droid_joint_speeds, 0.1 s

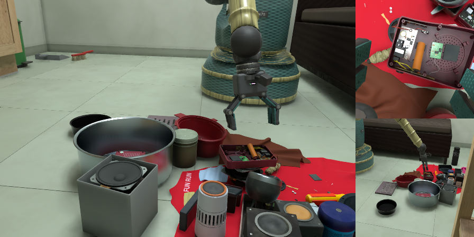R joints 112 -3 5 73 11 -26 -17, 946 -112 157, 23 16 -96, 20 -97 -12, 107. Torso joints 19. Camera 1698 -250 449, -93 -9 -35, -11 99 2

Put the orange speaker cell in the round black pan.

[-0.24, -0.27, -0.30, -0.64, -0.16, -0.96, 0.19, 0.40, 0.000]
